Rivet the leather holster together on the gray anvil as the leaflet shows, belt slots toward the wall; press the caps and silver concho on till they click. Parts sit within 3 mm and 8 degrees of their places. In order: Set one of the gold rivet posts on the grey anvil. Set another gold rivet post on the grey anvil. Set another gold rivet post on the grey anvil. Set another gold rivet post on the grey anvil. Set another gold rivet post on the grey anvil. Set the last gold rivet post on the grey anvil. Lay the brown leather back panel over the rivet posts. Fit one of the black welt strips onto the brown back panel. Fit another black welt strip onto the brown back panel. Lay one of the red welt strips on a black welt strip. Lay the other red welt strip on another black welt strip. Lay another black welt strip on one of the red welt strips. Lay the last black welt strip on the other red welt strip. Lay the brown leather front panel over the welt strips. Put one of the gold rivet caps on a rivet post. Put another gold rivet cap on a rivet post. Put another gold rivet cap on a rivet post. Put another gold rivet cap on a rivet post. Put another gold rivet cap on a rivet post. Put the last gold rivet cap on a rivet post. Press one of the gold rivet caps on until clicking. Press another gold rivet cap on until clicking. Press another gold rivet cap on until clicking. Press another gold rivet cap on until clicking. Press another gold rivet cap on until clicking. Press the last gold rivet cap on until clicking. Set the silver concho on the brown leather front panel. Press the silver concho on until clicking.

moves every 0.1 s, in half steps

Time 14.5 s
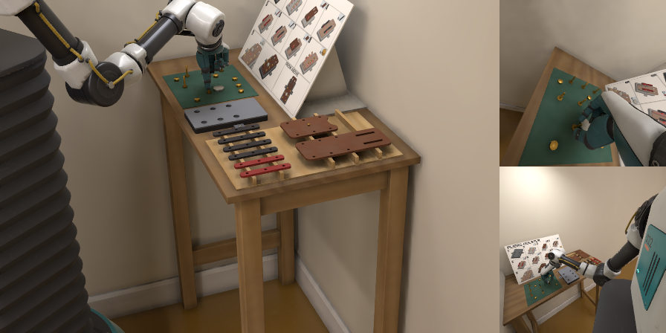C530 R468705722500600500503500600006t515532624i516561625m506544574r490540566l478539560e411669646

hold
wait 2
Rt500506500i500495500
R498498500
Rt500506500i501494500
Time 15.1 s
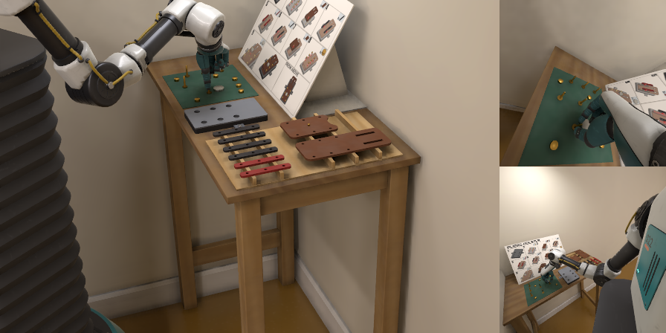C530 R468705722500600500503500600000t515536625i516558626m506544574r490540566l478539560e411669646

Rt500505500i501494500
Rt500505500i501494500
Rt500503499i500497499
Ri500497498m500500498r500500498l500500499
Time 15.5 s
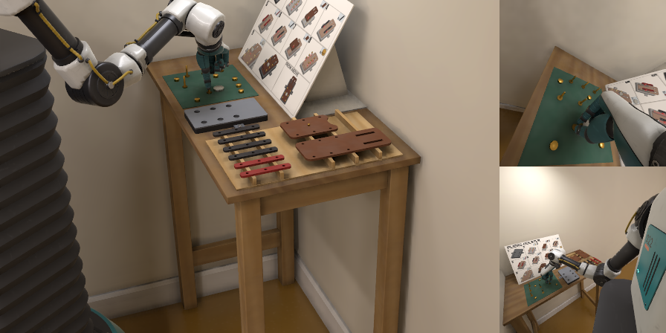C530 R468705722500600500503500600000t515538625i516554626m506544574r490540566l478539560e411669646

R498496498m500500497l501500498
R498488498i500500499r500500497
R498478498i500501499m500500498r500501498l500500498
R498458500
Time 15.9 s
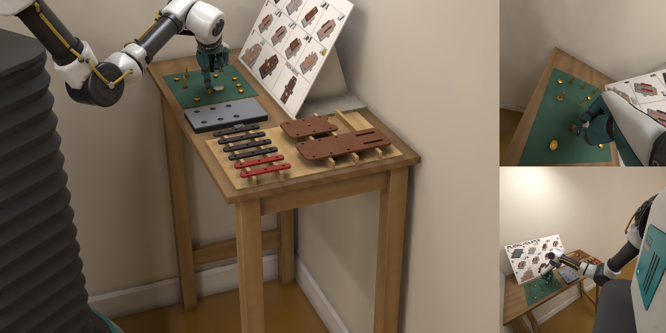C530 R468703722500600500503500600000t515536625i517552626m506544571r490540563l479539557e411669646

R499444494
R511442468
R523456437
R535474413
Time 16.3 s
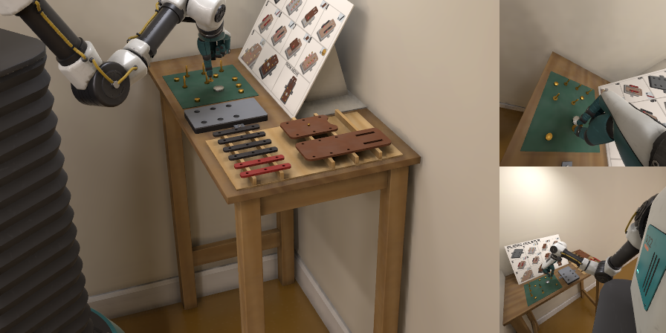C530 R470694716501600500504500600000t515536625i517552626m506544571r490541563l478539557e416668640

R540486402
R541494397
R541496399
R542498401
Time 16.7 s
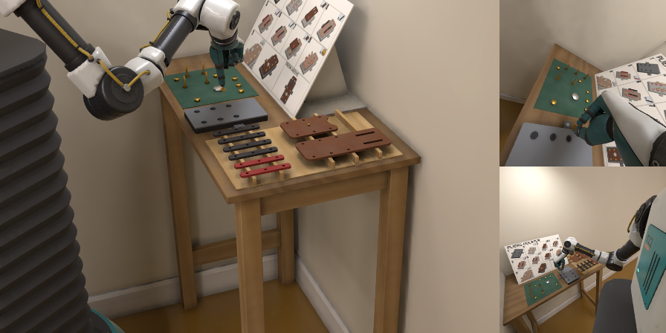C530 R479692696501600500503500600000t515536625i517552626m506544571r490541563l478539557e426662616

R538502406
R530518426
R518534452
R508538478
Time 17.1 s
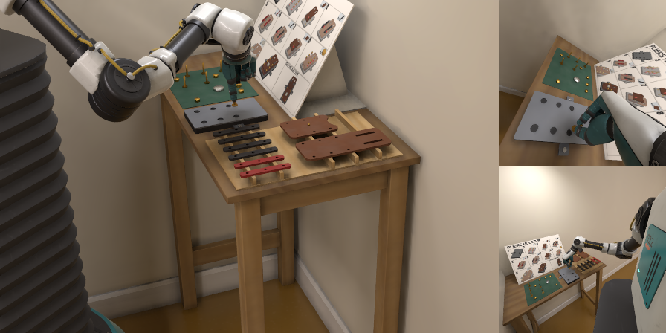C530 R485696680500600500503500600000t515536625i517552626m506544571r490541563l478539557e432652599

R501528494
R498514500
hold
hold
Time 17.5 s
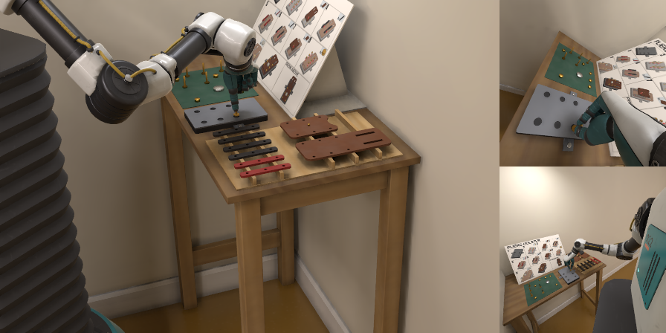C530 R485700679500600500503500600000t515536625i517552626m506544571r490541563l478539557e431653599

hold
hold
hold
R498496502
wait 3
R498500502
R497502505
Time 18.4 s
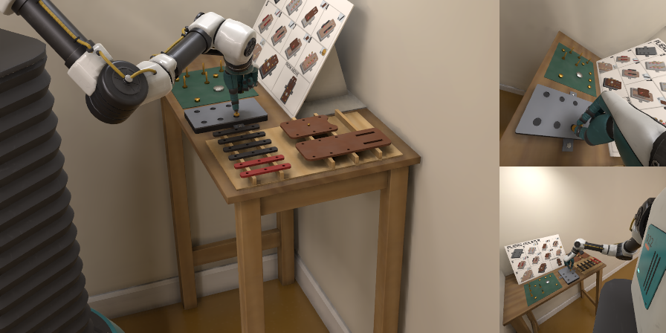C530 R485701680500600500503500600000t515536625i517552626m506544571r490541563l478539557e431654599

R497502505
R497504505
R498504502
R498504500
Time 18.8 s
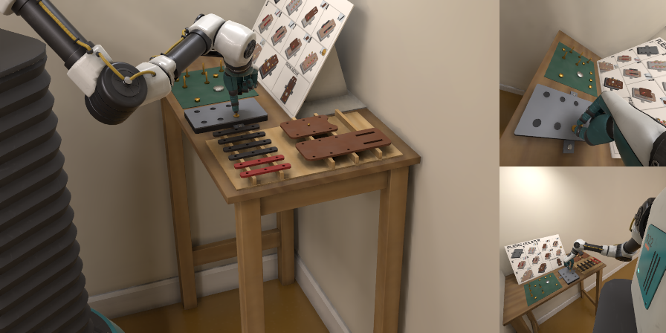C530 R485702680500600500503500600000t515536625i517552626m506544571r490541563l478539557e430655600

hold
hold
hold
R496498503t501504499
Rt500501499
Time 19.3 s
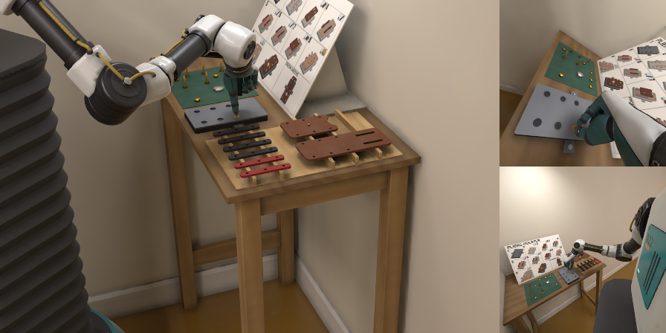C530 R485702680500600500503500600000t515536625i517552626m506544571r490541563l478539557e430655601

R498498500t500499500
Rt500497500i499504501
Rt500496500i499507501
Rt500493499i498517501m500500502r500500502l500500501
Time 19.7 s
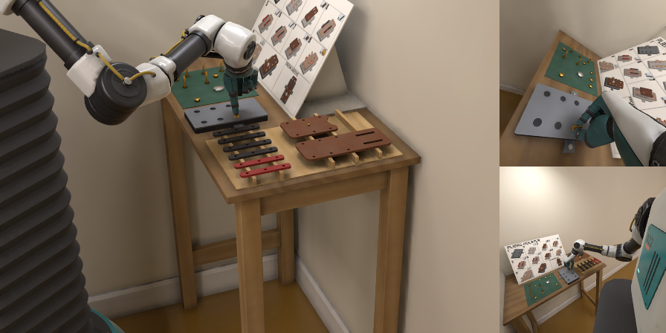C530 R485702680500600500503500600002t515532625i516554626m506544571r490541563l478539557e430655600

R498488502t501497499i499511499m500500503l500500502
R497476505t500501500i499505499r500500502
R493462516t500503500i500500499r500500502
R487458531i500499500m500500501l501500501
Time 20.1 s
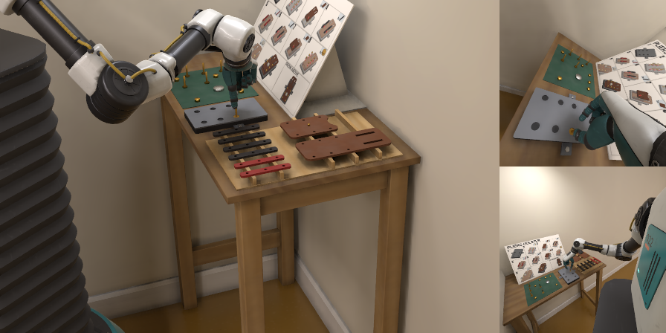C530 R485698682500600500503500600007t515531625i515562626m506544573r490541566l478539559e431654600

R478468561
R470486582
R464494598
R465496600
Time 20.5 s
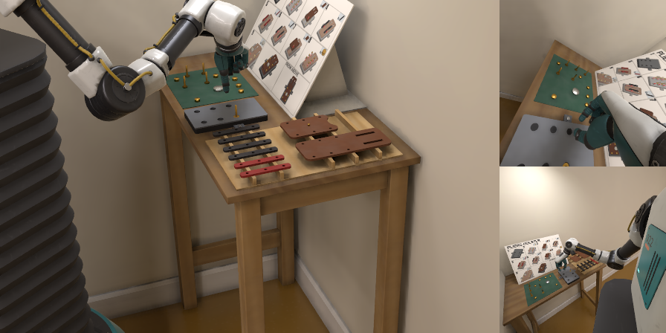C530 R479695698500600500504500600006t515532624i515562626m506544574r490541566l479539559e426662616

R465498600
R464498598
R464496596
R464496596
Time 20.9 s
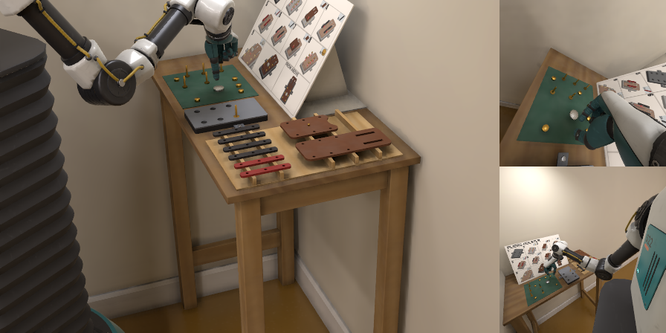C530 R473695718500600500503500600006t515532624i515562626m506544574r490541566l479539559e418666640

R464496596
R466498593
R469504579
R476512557
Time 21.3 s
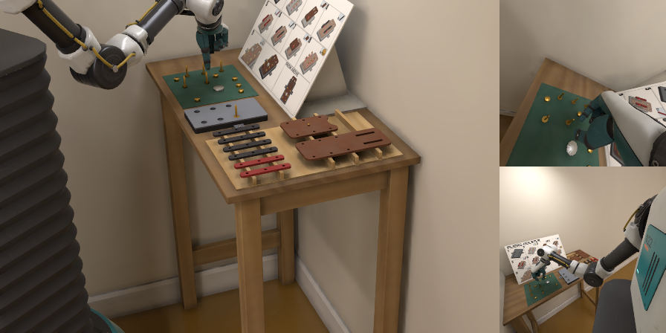C530 R467696735500600499503501600006t515532624i515562626m506544574r490541566l479539559e412664658

R485518531
R494516513
R496510503
hold
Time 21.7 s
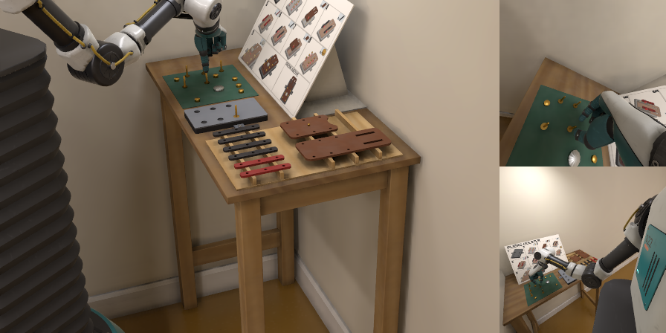C530 R466700738500600500503500600006t515532624i515562626m506544574r490541566l479539559e410663661

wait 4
R498496498
hold
hold
hold
R498508498
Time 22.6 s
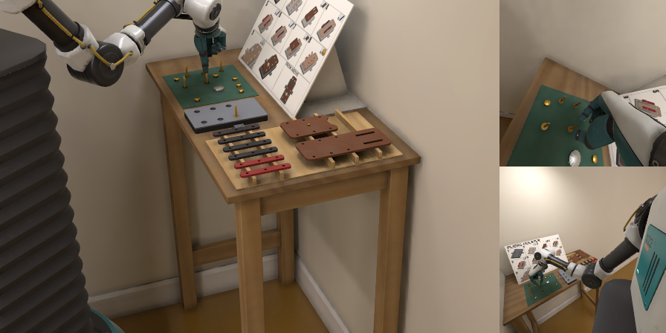C530 R466700738500600500503500600006t515532624i515562626m506544574r490541566l479539559e410663661

R498520498
R497526496
R498520498
hold
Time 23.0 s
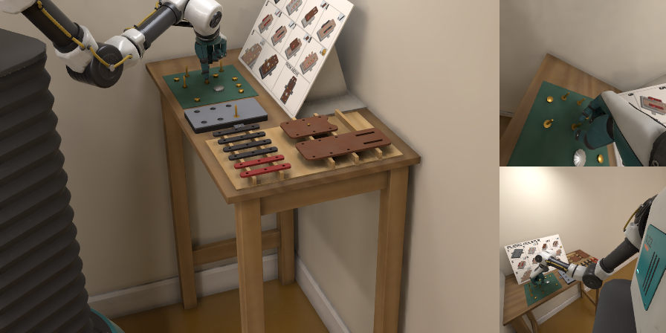C530 R466705738500600500503500600006t515532624i515562626m506544574r490541566l479539559e409664661

hold
hold
R498498500t500505500i500495500
hold
R498498500t500505500i501494500
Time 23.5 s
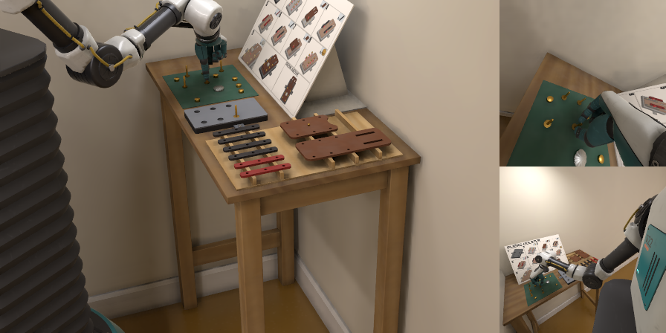C530 R466705738500600500503500600000t515536624i516558626m506544574r490541566l479539559e409664661

Rt500505500i501494500
Rt500505500i501494500
Rt500502500
Rt501503498i501496498m500500499r500500499l500500499
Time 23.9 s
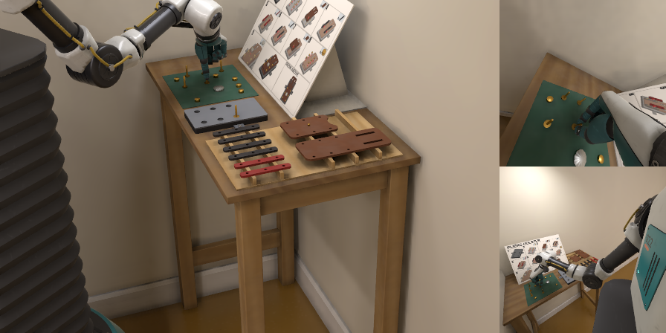C530 R466705738500600500503500600000t515537625i517554626m506544574r490541566l479539559e409664661

R496496499m500500498r500500498
R496488499i500498499m500500497r500500497l500500498
R498476498
R498456498
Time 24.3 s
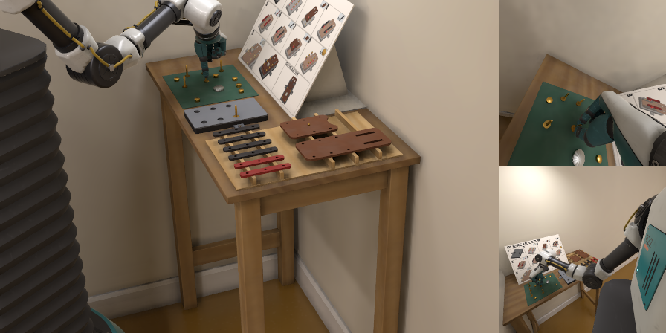C530 R466703738500600500503500600000t515535624i517551626m506544571r490541563l479539557e409664661

R501440492
R505442460
R511456423
R514478396
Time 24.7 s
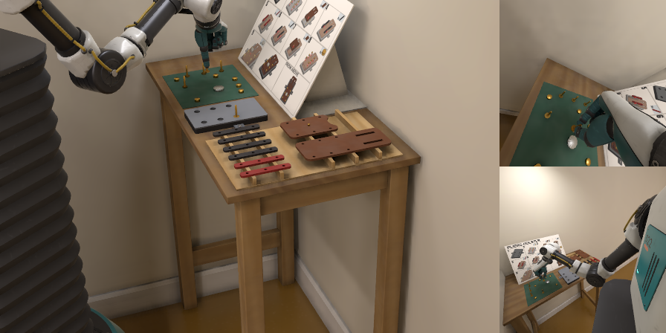C530 R468693728501600500504500600000t515535624i517551625m506544571r490541563l479539557e412665655

R518488385
R520496381500500502500
R520498381
R518498383
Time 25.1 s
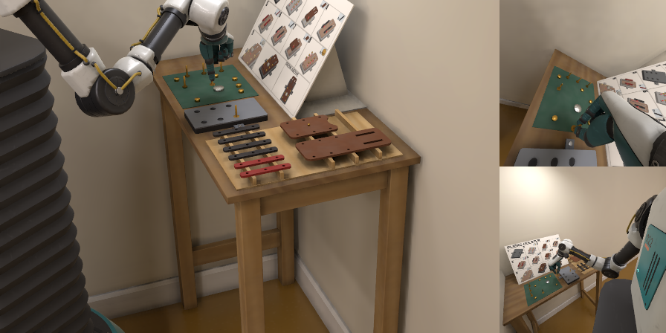C530 R472693704500600500504500600000t515535624i517551625m506544571r490541563l479539557e419667629

R518498383
R518498383
R517502389
R511516415
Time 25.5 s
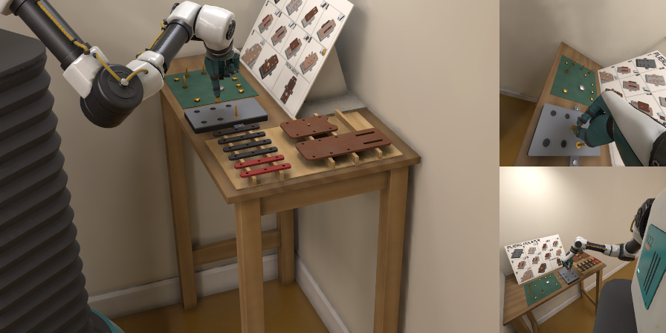C530 R475693682500600500504500600000t515535624i517551625m506544571r490541563l479539557e428654597

R506532444
R501536473
R501530494
R498516502
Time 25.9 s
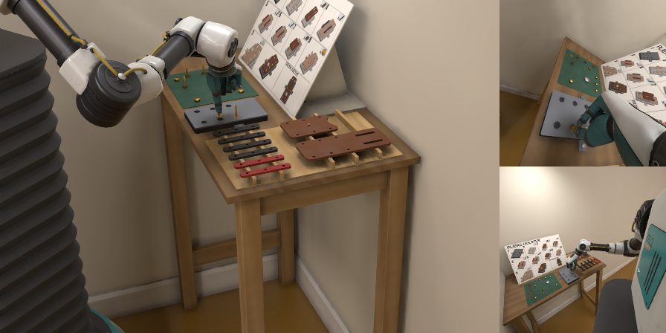C530 R476700676500600500504500600000t515535624i517551625m506544571r490541563l479539557e429649589

hold
hold
hold
hold
R500498502
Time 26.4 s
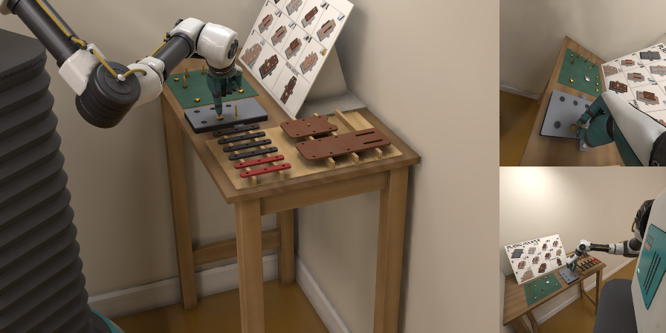C530 R476700676500600500504500600000t515535624i517551626m506544571r490541563l479539557e428650589

hold
R500498502
hold
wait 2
R499498504
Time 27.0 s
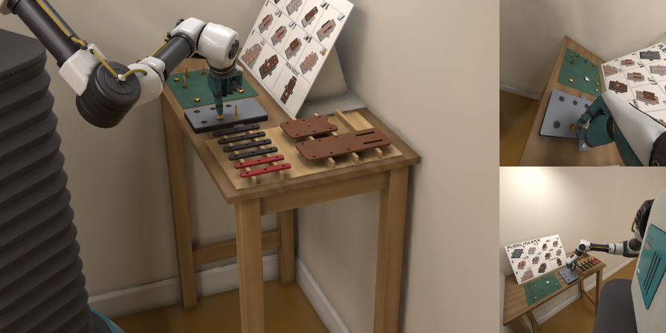C530 R476701676500600500504500600000t515535624i517551626m506544571r490541563l479539557e428650590

R499500506
R499502506
R497504505
R498504502
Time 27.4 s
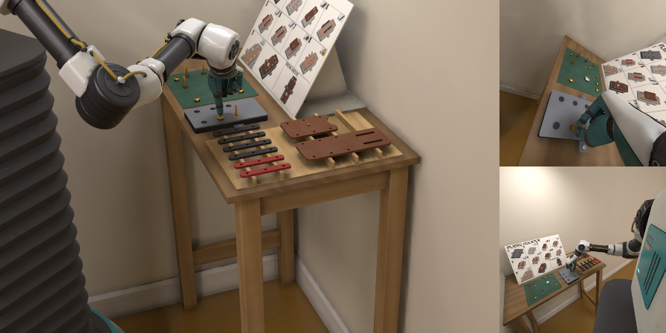C530 R476701677500600500504500600000t515535624i517551626m506544571r490541563l479539557e428652591

R498504502
hold
hold
hold
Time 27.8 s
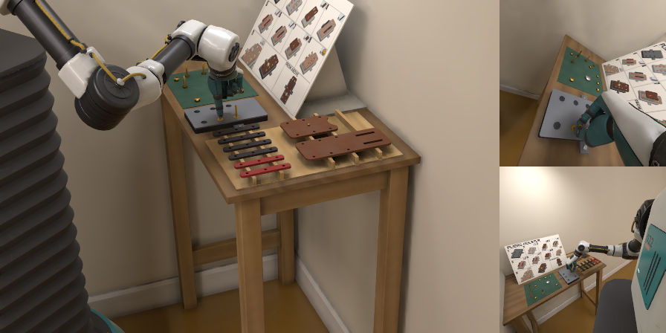C530 R476702677500600500504500600000t515535624i517551626m506544571r490541563l479539557e427653592

R498498502t501504499m500500499
Rt500501500
R498500500t500499500i500501500m500500501
R498498500t500497500i499504501m500500501
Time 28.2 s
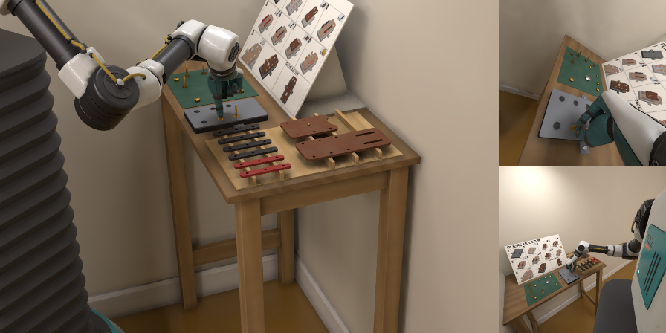C530 R476702678500600500504500600000t515534625i517551625m506544571r490541563l479539557e427653592

Rt500496499i499506501
R498496500t500493499i497518501m500500501r500500501l500500501
R498486502t500496500i498513500m500500502r500500502l500500502
R497474505t500501500i499506498m500500502
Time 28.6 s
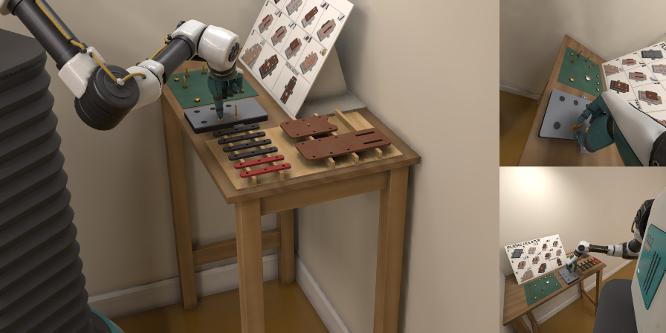C530 R476702677500600500504500600011t515528624i515563626m506544572r490541564l478539558e427652591

R489462520t500504500i500499499r500500502
R481460540m500500501
R466472571
R456488595
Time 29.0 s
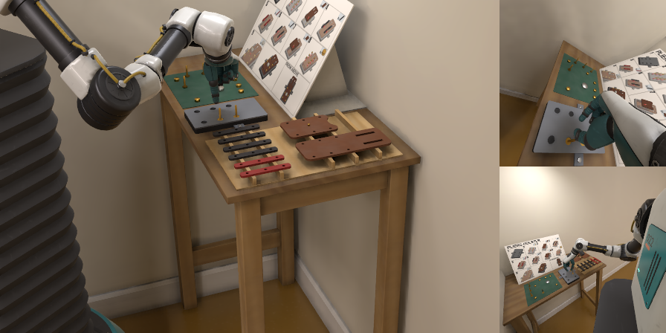C530 R473696684500600500504500600006t515531624i515562626m506544574r490541566l478539559e426657598

R448496611
R447496615
R448496611
R448496611
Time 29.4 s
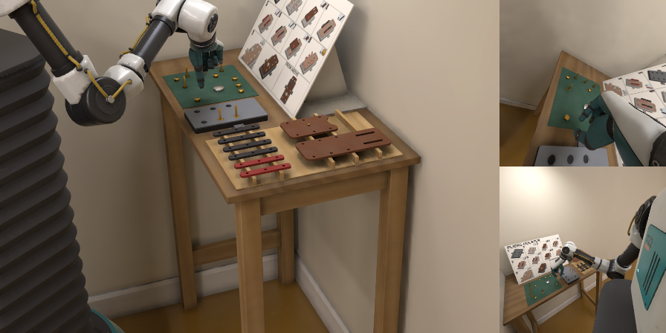C530 R464695707500600500504500600006t515532624i515562626m506544574r490541566l478539559e413670628

R448498609
R450498606
R457502589
R465510569
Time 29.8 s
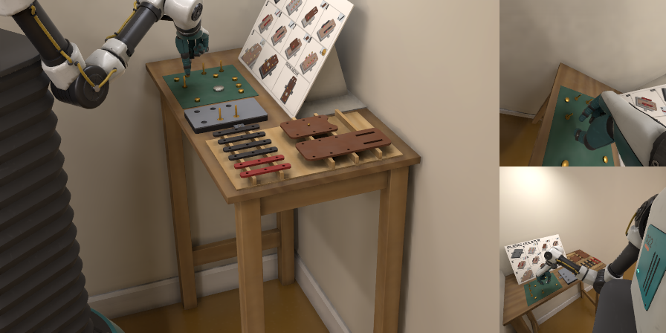C530 R454696727499600500504500600006t515532624i515562626m506544574r490541566l478539559e401671652

R479518540
R491520516
R496512503
hold
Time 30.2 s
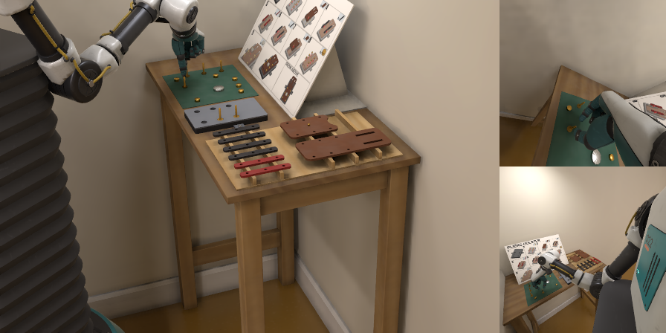C530 R452700733500600500504500600006t515532624i515562626m506544574r490541566l478539559e398670656

hold
hold
hold
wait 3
R496510499
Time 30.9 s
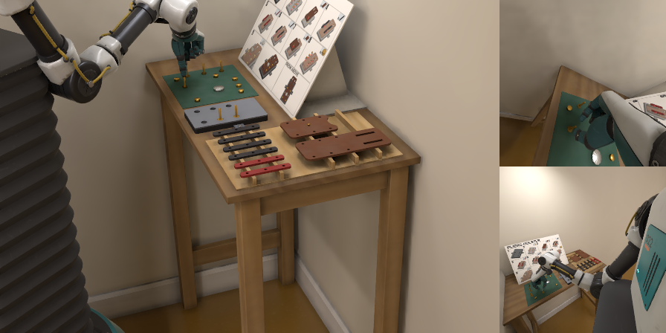C530 R452700733500600500504500600006t515532624i515562626m506544574r490541566l478539559e398670656

R496522499
R496526499
R498518498
R498508498
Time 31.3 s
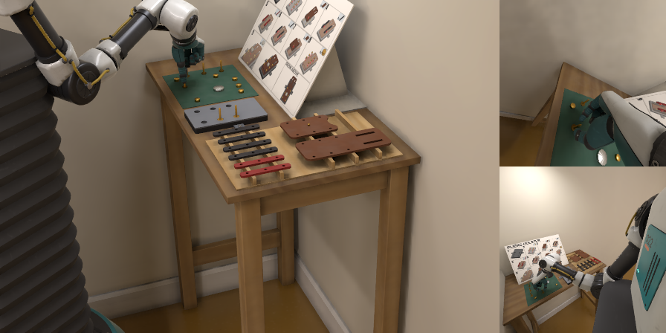C530 R452705733500600500504500600006t515532624i515562626m506544574r490541566l478539559e397671655

hold
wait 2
R498498500t500504500i501495500
R498500500
Rt500504500i501494500
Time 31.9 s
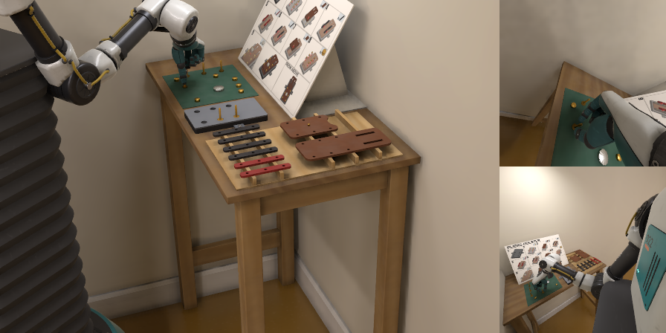C530 R452705733500600500504500600002t515534624i516558626m506544574r490541566l478539559e397671655

Rt500504500i500495500
Rt500504500i500495500
Rt500504500i500495499
Rt501502499
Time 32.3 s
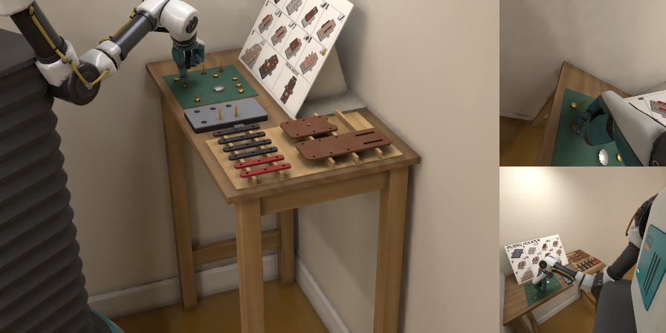C530 R452705733500600500504500600000t515537625i516554626m506544574r490541566l478539559e397671655

R496496499m500500498r500500498l501500499
R496488499t500502499m500500497r500500497l501500498
R498476500i500498499
R498456500
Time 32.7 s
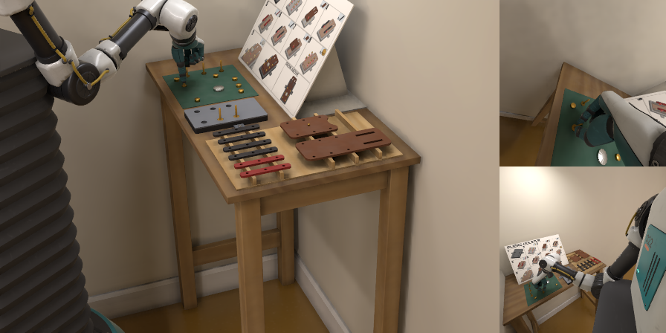C530 R452704733500600500504500600000t515536624i516553626m506544572r490541564l479539557e397671655

R501440492
R508442462
R517456426
R523476399
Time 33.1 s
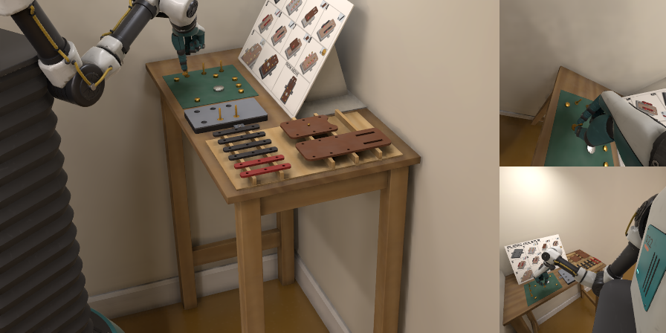C530 R454694726500600500504500600000t515537624i516554626m506544571r490540563l479539557e401671650

R527490390
R529496385
R529498385
R527498386
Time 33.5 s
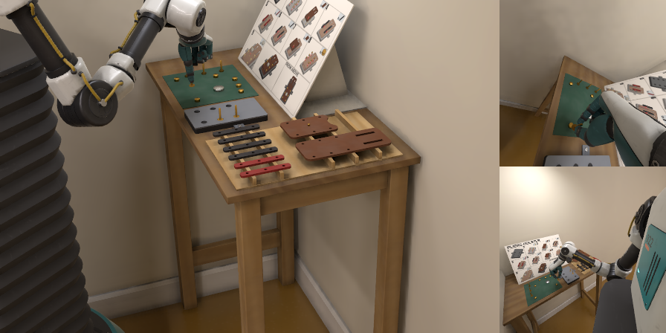C530 R459693703500600500504500600000t515537624i516554626m506544571r490540563l479539557e411671623

R525498390
R524498396
R522498407
R519508422
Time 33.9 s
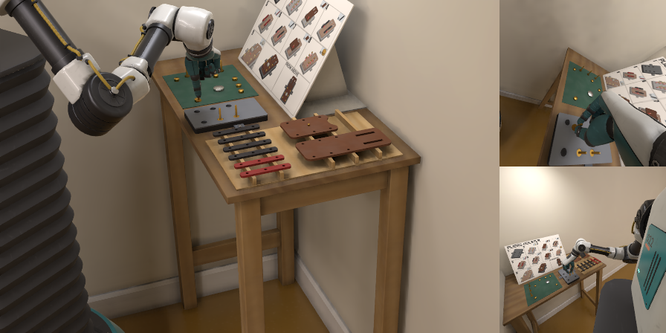C530 R464693682500600500504500600000t515537624i516554626m506544571r490540563l479539557e425653590

R512526443
R508536466
R504534487
R502522498
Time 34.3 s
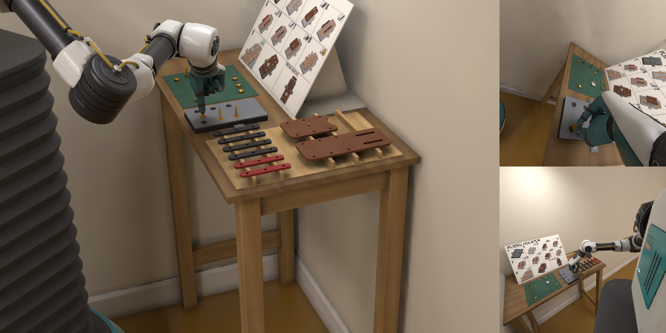C530 R466699673500600500504500600000t515537624i516554626m506544571r490540563l479539557e428644580

hold
hold
hold
hold
R498498502
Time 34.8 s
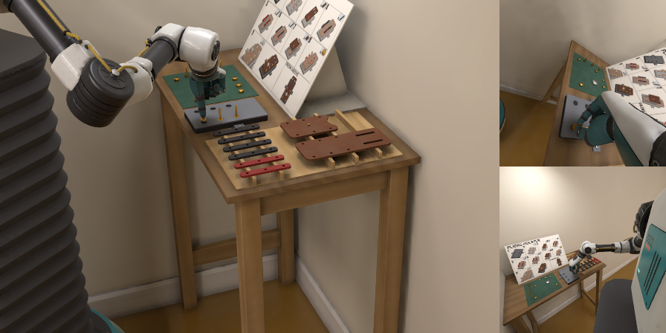C530 R466700673500600500504500600000t515537624i516554626m506544571r490540563l479539557e427645581

R498500502
R499504504t501503499m500500499r500500499l500500499
R501506504
R499506504
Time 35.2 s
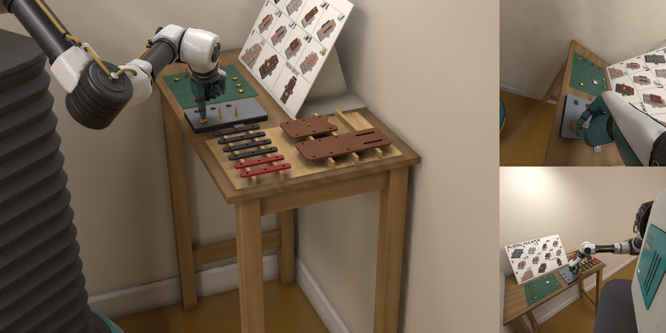C530 R467702674500600500504500600000t515537624i516554626m506544570r490540563l479539556e426647582

R498504502
R498502500
hold
hold
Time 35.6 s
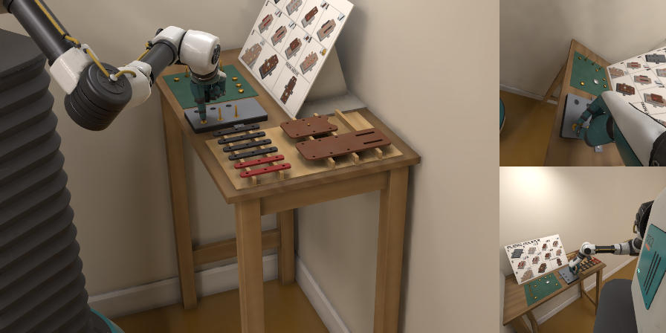C530 R466702674500600500504500600000t515537624i516554626m506544570r490540562l479539556e425648582

hold
hold
R498498502
R499498504
hold
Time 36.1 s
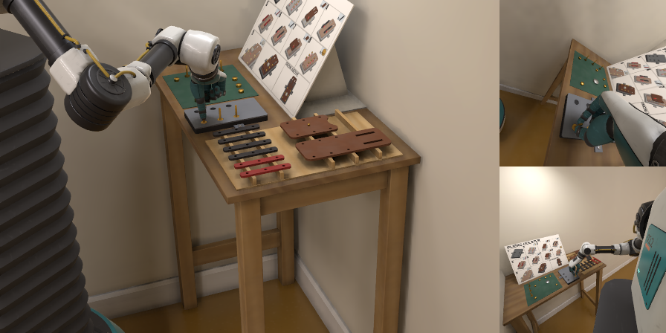C530 R467702674500600500504500600000t515537624i516554626m506544570r490540562l479539556e425648582

hold
hold
R498500502t500501500i500499500
Rt500499500i500499500
Rt500498500i500502500
